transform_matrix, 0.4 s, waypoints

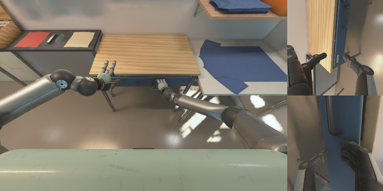R 701 -131 721, 82 14 -56, 56 1 83, 30, tips 0 -25 145, 23 23 146, 0 23 146, -23 23 147. L 556 186 948, 73 -18 -67, -68 0 -74, 44, tips 0 31 145, 23 -102 129, 0 -30 146, -23 -103 129. Base. Head 0 57. Camera 124 1 1450, 54 0 -84, 0 -100 0
right matrix: -0.122 0.563 0.817 0.701 0.990 0.014 0.138 -0.131 0.066 0.826 -0.559 0.721; gripper: 0.030; thumb: 0.000 -0.025 0.145; index: 0.023 0.023 0.146; middle: 0.000 0.023 0.146; ring: -0.023 0.023 0.147
left matrix: -0.126 -0.676 0.726 0.556 -0.985 -0.004 -0.175 0.186 0.122 -0.737 -0.665 0.948; gripper: 0.044; thumb: 0.000 0.031 0.145; index: 0.023 -0.102 0.129; middle: 0.000 -0.030 0.146; ring: -0.023 -0.103 0.129
base: 0.000 0.000 0.000
head: 0.001 1.002

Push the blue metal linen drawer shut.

right matrix: -0.124 0.564 0.816 0.709 0.990 0.016 0.139 -0.131 0.065 0.826 -0.560 0.720; ring: -0.023 0.026 0.147
left gripper: 0.045; thumb: 0.000 0.032 0.145
head: 0.001 1.000
